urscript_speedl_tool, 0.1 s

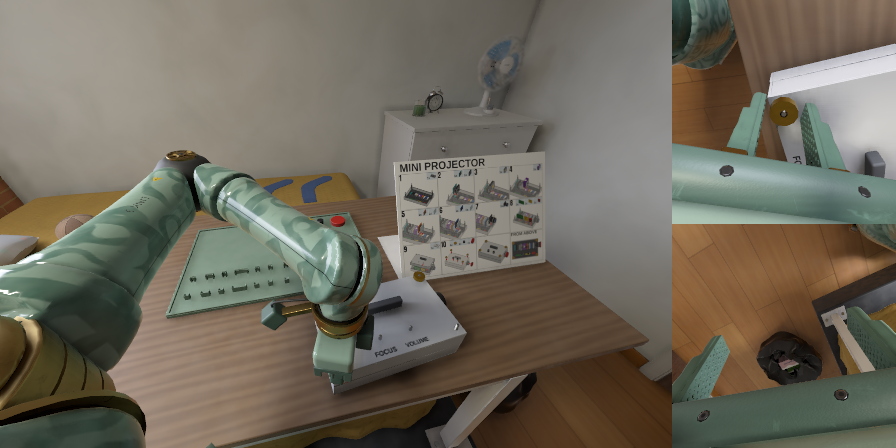R 528 304 -109, 0 100 0, -100 0 3, 110. L 5 403 190, 0 100 0, 17 0 99, 34. Base. Head 36 35. Camera 1284, 0 58 82, 100 0 0

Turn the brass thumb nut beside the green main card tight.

speedl(in_tool([0.000, 0.000, 0.000, 0.00, 0.00, 0.00]), a=5) # right
rq_move(0) # right
speedl(in_tool([0.008, 0.009, -0.004, 0.01, 0.00, -2.22]), a=5) # left
rq_move(177) # left
set_base([0.000, 0.000, 0.00])
set_head([0.00, 0.00])
